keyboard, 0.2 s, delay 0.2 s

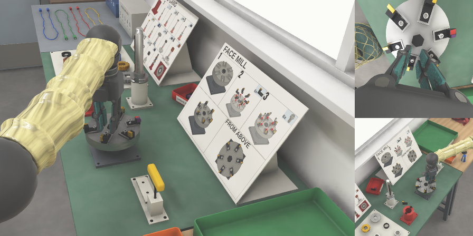R -159 575 860, 0 100 0, 98 0 -18, 22. Camera 700, 3 54 84, 100 -5 0

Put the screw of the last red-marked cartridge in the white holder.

> d14 r5 w17 e21
